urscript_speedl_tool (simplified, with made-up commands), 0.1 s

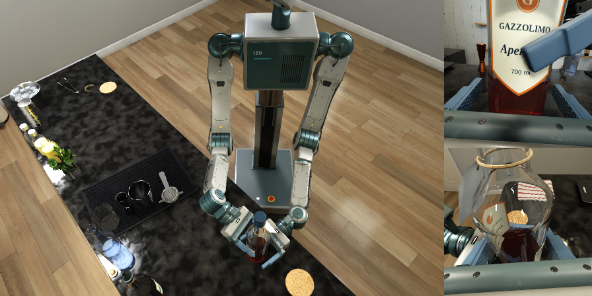R 62 1002 363, 70 50 -51, -59 0 -81, 76. L 49 1068 356, -81 0 -58, -58 0 81, 110. Camera 1168, -5 79 61, 100 6 0

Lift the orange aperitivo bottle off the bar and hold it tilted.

right: speedl(in_tool([0.000, 0.000, 0.000, 0.00, 0.00, 0.00]), a=5)
right: rq_move(103)
left: speedl(in_tool([0.000, 0.000, 0.000, 0.00, 0.00, 0.00]), a=5)
left: rq_move(93)
